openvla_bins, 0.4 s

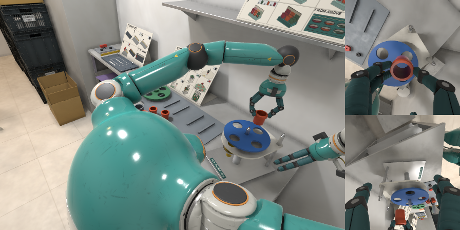R 417 149 644, -20 46 87, -93 19 -32, 126, tips 0 -75 146, 12 74 147, -12 74 147. L 363 -9 775, -6 79 61, 95 23 -21, 42, tips 0 30 145, 12 -30 146, -12 -29 146. Base. Camera 748, 4 -78 -62

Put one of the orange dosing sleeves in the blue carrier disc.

128 128 128 128 128 128 255 128 128 128 128 128 128 128 128 128 136 151 142 128 130 130 56 128 128 128 128 128 128 128 128 128 128 128 128
